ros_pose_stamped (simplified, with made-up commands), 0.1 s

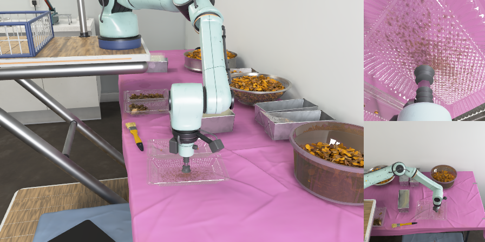R 399 -707 20, 1 0 -100, -60 -80 -1, 0. Camera 246 -1413 479, 18 90 -40, 98 -20 0
pose: {position: {x: 0.3992, y: -0.7074, z: 0.0195}, orientation: {x: -0.949, y: 0.314, z: -0.005, w: 0.002}}
gripper: {position: 0.0000}

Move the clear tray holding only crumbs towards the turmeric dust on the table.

pose: {position: {x: 0.3998, y: -0.7080, z: 0.0094}, orientation: {x: -0.949, y: 0.314, z: -0.005, w: 0.002}}
